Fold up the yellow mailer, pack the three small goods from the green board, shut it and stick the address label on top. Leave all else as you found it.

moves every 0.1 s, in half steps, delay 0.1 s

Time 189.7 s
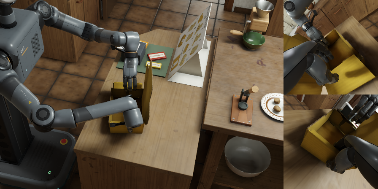C546 R498838519504600501502499600005t517540622i525561624m506561624r486561621e414779484 L494815572507600501502499600046t517484623i526423625m506421625r485422621e440801657

L436510416502496494500
L436514416501498492500
L454510439501498494500
L482504475
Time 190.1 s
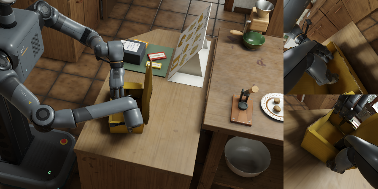C546 R498838519504600501502499600005t517540622i525561624m506561624r486562621e414779484 L480817554512599503499497600046t517484623i526422625m506421625r485422621e440804650

L499502497
hold
L502502501
hold
Lt501500501i500498500
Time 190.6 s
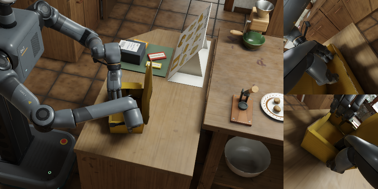C546 R498838519504600501502499600005t517540622i525562624m506561624r486562621e414779484 L479817552513599503498497600046t517484623i526422625m506421625r485422621e440805648

Lt520493501i501485499m500493501r500498500
Lt544469492i504464493m500477503r499488501
Lt551447475i505449482m500446492r497468498
Lt531434459i505457478m500443483r495450487
